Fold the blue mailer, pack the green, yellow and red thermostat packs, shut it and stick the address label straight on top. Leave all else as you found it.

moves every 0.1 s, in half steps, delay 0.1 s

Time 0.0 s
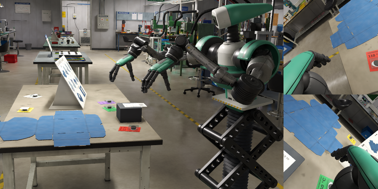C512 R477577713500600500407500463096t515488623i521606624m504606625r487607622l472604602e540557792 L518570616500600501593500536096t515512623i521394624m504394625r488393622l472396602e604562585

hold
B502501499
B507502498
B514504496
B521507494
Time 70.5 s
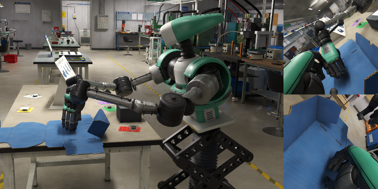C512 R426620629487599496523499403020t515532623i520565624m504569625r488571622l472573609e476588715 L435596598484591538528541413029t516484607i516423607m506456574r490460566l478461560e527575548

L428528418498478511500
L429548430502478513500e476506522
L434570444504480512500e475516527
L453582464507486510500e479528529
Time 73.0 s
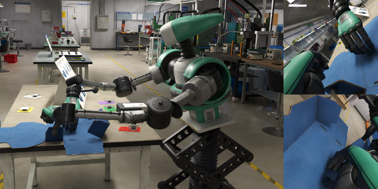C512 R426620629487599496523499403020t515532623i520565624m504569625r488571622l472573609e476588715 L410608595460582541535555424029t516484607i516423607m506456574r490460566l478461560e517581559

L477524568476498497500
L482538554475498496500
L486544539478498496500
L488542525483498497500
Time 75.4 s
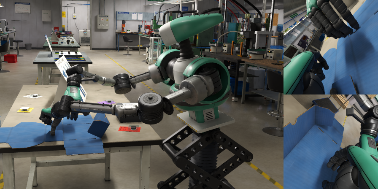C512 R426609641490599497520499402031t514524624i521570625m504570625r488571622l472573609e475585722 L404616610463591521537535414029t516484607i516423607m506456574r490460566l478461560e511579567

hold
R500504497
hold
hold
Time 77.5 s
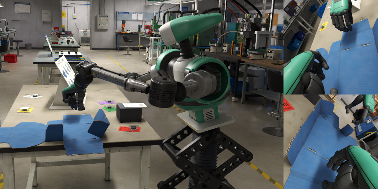C512 R424607674488599492506493400031t514524624i521570625m504570625r488571622l472573609e488586750 L432595615495600505566507425029t516484607i516423607m506456574r490460566l478461560e520560551

Lt500518516i502478516m498475542r498489541l501499526
Lt497524512i504477509m498452544r496454554l497476546
L500500500t499519505i505486503m499443528r496435540l492441539
Lt499511500m500466510r499446514l492438516
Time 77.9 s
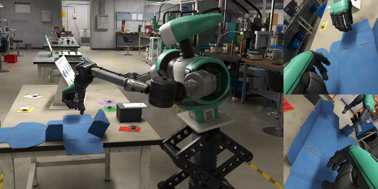C512 R424607674488599492506493400031t514524624i521570625m504570625r488571622l472573609e488587750 L432595615495600505566507425069t516501623i518400624m504435616r488449608l479460588e520560551

Li502499500m500481500l497462497
Lr501490498l500485494
Ll500494497
Rt501496501i500505501m500496498r500499499 Lm500498500r500498500
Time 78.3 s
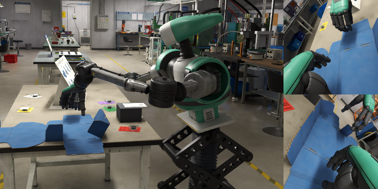C512 R424607674488599492506493400031t514524624i521570625m504570625r488571622l472573609e488587750 L432595615495600505566507425096t516512623i521395624m504396625r487395622l472399604e520560551

Rt500485502i498517502m500483487r500487493l502494498
Rt500473500i496528500m501474467r501474476l504478489
Rt500470498i495528498m502480462r502471456l507466468
Rt500477497i496519496m501492469r501483458l505474459
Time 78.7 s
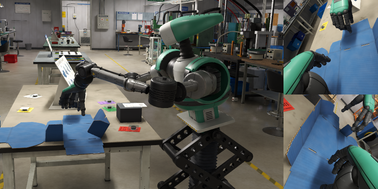C512 R424607674488599492506493400045t514510626i519587627m505552610r489556612l474564606e488587750 L432595615495600505566507425096t516512623i521394624m504394625r487393622l472396602e520560551

Rm501498484r500496473l502491466
Rm501498492r500501488l500500481
Rm500500494r500501496
Rr501501497l500500497
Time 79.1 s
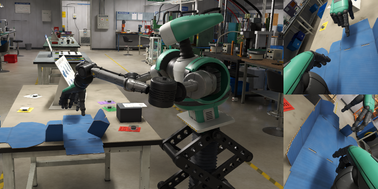C512 R424607674488599492506493400072t515488623i515605624m506543578r489540569l478539563e488587750 L432595615495600505566507425096t516512623i521394624m504394625r487393622l472396602e520560551

R500500503t501509502i500490502m500501498 L505500507500498500500t499492501i500504501m500504500r500504500l500503501
R497500517500502500500t501514501i500484501 L516506526498494497500t499486501i500509501m500509500r500509500l501507504
R492502530500504500500t501515500i500483496 L527516545495488496500t500485501i500512501m500512500r500512500l501508504
R490506541500504503500t500511495i500487490 L534532559494484495500t500487500i500512500m500512500r500512500
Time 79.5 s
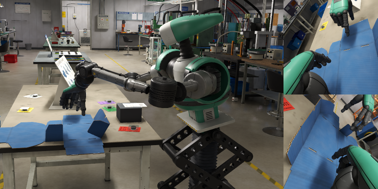C512 R424607676488599492506493400060t515495625i515596625m506544574r490540566l478539560e488586751 L433596617496600505568506427091t515505624i521399625m504398625r487398622l472399604e520560551

R488510545500506503500t500510489i501488484 L532548556494484495500t500494500i500511500m500512500r500512500l500507503
R487516548501506502500t500511484i500495491 L521570537497490495500t500496500i500501500m500501500r500506500l500506502
R487522548500506500500t499505491i500497493 L509578516t501486500i500506500m500504500r500504500l500505502e496522505
R490534541500504500500t500505493i500499497 L502566503t500499500i500502500m500503500r500502500
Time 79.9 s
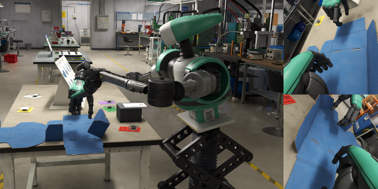C512 R421609685487599493502493400035t516511614i516579610m506544574r490540566l478539560e491586755 L439605628500600500575501434066t515493624i521412626m504411625r487412622l473409609e518562553

R493538532501504502500t499503500i500497499m500500499r500500499l501500499 L500546500t500494500i500504500m500503500
R495536518t500499500i500500499m500499500 L502534499t499506500i500500499m500502500
R499528506t500501499i500499499 L502524499i500500499
R500524500t501507498i501495498m500500498r500500498l500500499 Lt500505500i500499500
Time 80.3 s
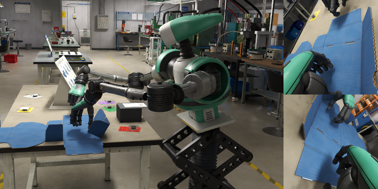C512 R420617692486599493499493400030t515516609i516577608m506544574r490540566l479539559e494587758 L439617628500600501575500434058t515487625i521415625m504413625r487414622l473412609e518565553

R502520499t501502498i500500499m500501500r500500501l500500501 L500502500
R502516499i500501501r500500501l500500501
R500512500t500497499m500500501
R500506500
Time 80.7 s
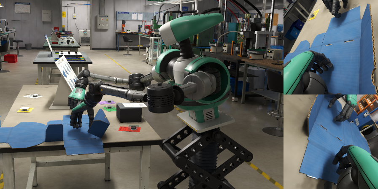C512 R420621692486599493499493400027t516518607i516576607m506544574r490540566l479539560e495589758 L439618628500600501575500434062t515492625i521414625m504414625r487414622l473412609e519566553

hold
hold
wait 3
L503496500
L504494499
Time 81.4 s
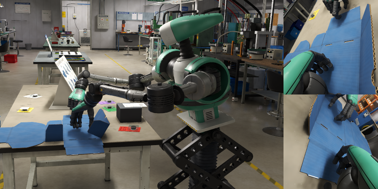C512 R420622692486599493499493400029t516517607i516577608m506544574r490540566l479539560e495589758 L440618628500600501575500434063t515492625i521414625m504414625r487414622l473412609e519566553

hold
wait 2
L500502500
L500506500
L501512502
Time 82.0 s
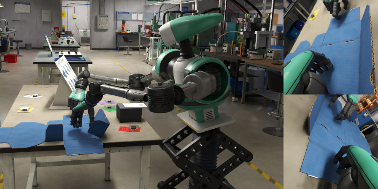C512 R420622692486599493499493400029t516517607i516577608m506544574r490540566l479539560e495589758 L440618628500600501575500434063t515492625i521414625m504414625r487414622l473412609e519566553

L501514502
L500514500
L500514500
L502520499
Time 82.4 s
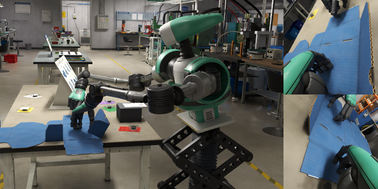C512 R420622692486599493499493400029t516517607i516577608m506544574r490540566l479539560e495589758 L440620628500600501575501434063t515492624i521414625m504415625r487414622l473412609e519567553

L502526499t500499500
L502530496499500498500
L502536496
L502538496t500498500
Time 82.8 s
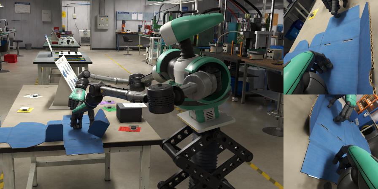C512 R420622692486599493499493400029t516517607i516577608m506544574r490540566l479539560e495589758 L440620629500600500575500434063t515493624i521414625m504415625r487414622l473412609e518567553

L502540496t500497500m500498500
Lm500498501
Lt501496501m500497501
hold
Lt501495501
Lt501495501
R494504499 L504542495m500496501
R494508499 Lt501494501i500500501
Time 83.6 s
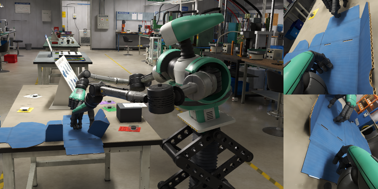C512 R420622692486599493499493400029t516517607i516577608m506544574r490540566l479539560e495589758 L440620629500600500575500434064t515494624i521414625m504416625r487414622l473412609e518567554

R496512498
R496514498 Lt501494501
R496514498e501498504 Lm500496501
R496514501 Lt501496500m500499500
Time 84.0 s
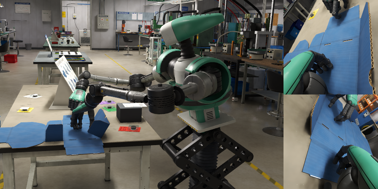C512 R420623691485599493499493400029t516517607i516577608m506544574r490540566l479539560e495590757 L440620629499600500575501434064t515493625i521414626m504414625r487414622l473412609e518567554

R496514501 Lt501492500i500503500m500502500
R494504499 Lt501487500i500505500m500504500
Ri500501500 Lt501484499i500507499
hold
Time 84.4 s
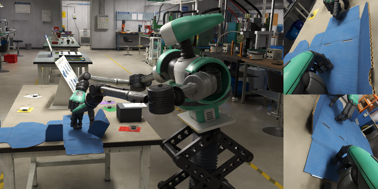C512 R420624691485599493499493400029t516517607i516577608m506544574r490540566l479539560e496589758 L440620629499600500575501434063t514493624i521414626m504415625r487414622l473412609e518568554

Li500507500
Lt501483499i500506500
hold
Lt501487500i500504500m500503500
R494504495499500498500i499500500 Lt501490500i500502500m500502500
R494504487 Lt501492500i500501500
R495504486 Lt501494500m500501500
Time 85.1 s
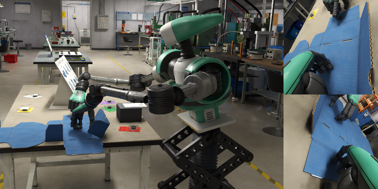C512 R420625691486599493499493400029t516517607i516578607m506544574r490540566l479539560e495589758 L440620629499600500575500434062t514493624i521417625m504415625r487414622l473412609e518568553

R496504488 Lt501495500i500500501
R496504491 Li500499501
R497504492 Lt501496501m500500501
hold
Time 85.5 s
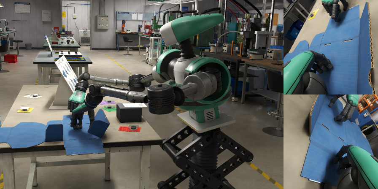C512 R420625689486599493499493400030t516516607i516578607m506544574r490540566l479539560e495590757 L440620629499600501575501434062t514494624i521417625m504415625r487414622l473412609e518568553

Li500498500
Rt501501500 L502544496t501497500
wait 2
R497504495t501502499
R497504492499500498500
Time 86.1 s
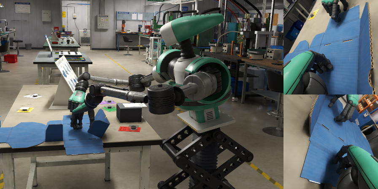C512 R420624689486599493499493400030t516516607i516578607m506544574r490540566l479539560e495590757 L440620629499600500575501434062t514494623i521418625m504416625r487414622l473412609e518568553

R497500492496500498500
R497496492492500499500
R497490492487500499500
R497484492486500500500
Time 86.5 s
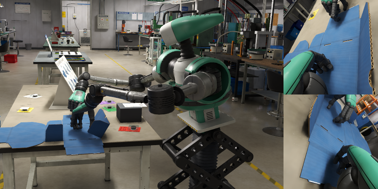C512 R420623689486598489499489401031t516515608i516578607m506544574r490540566l479539560e495590757 L440620629499600500575501434062t514494624i521418625m504416625r487414622l473412609e518568553

R499478491483500500500t501503498
R498474490480500499500t501504498
R500470486480500499500
R501468480480500499500
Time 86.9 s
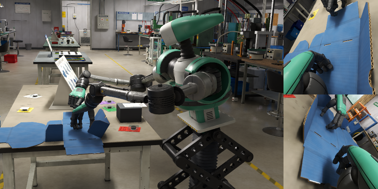C512 R420618688486596477499477403031t516515607i516578607m506544574r490540566l479539560e496590758 L440620629499600500575501434062t514494624i521418625m504416625r487414622l473412609e518568553

R502464474480500499500
R502468472482500498500t502504498
R501484477489500498500
hold
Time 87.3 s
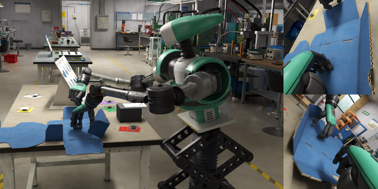C512 R421610685486593466499465406028t516518606i516578607m506544574r490540566l479539560e497591759 L440620629499600500575501434062t514494623i520418625m504416625r487414622l473412609e518568553

Rt501500499
Rt501499500
R493508493
R478496493509500499500t501498500
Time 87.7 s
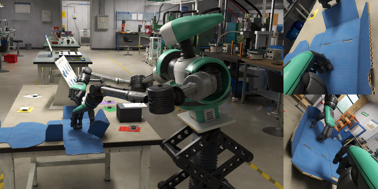C512 R421609684486593465499465407027t516519606i516578607m506544574r490540566l479539560e497591758 L440620629499600500575501434062t514494623i521417625m504416625r487414622l473412609e518568553

R462488488519500499500
R445490463522502499500t499498500
R436500437522500499500t499498501
R432506423522500499500
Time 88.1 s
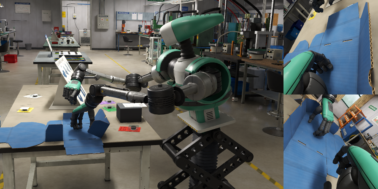C512 R414607679486596476499476403028t517518606i516578607m506544574r490540566l479539560e490589752 L440620629499600500575501434062t514494623i521417625m504416625r487414622l473412609e518568553

R429512423522500499500
R428532433517500500500
R433548447516500501500
R454560469
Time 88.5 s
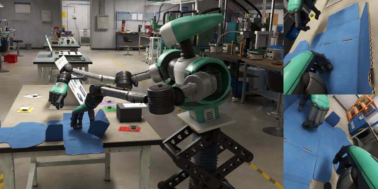C512 R400611666487599489500489401029t516517607i516578607m506544574r490540566l479539560e477583731 L440620629499600500575501434062t514494623i521417625m504416625r487414622l473412609e518568553

R475558486504502502500
R488552496
R493536497
R494520499
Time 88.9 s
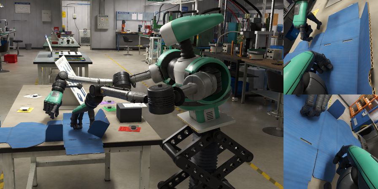C512 R396621663486599493499492400030t516517607i516578607m506544574r490540566l479539560e475583722 L440620629499600500575501434062t514494623i521417625m504416625r487414622l473412609e518568553

R496510501
hold
hold
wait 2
R493508497
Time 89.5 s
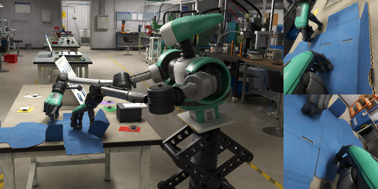C512 R396622663486599493499492400030t516517607i516578607m506544574r490540566l479539560e475583722 L440620629499600500575501434062t514494623i521417625m504416625r487414622l473412609e518568553

R492510499
R492508499
hold
hold
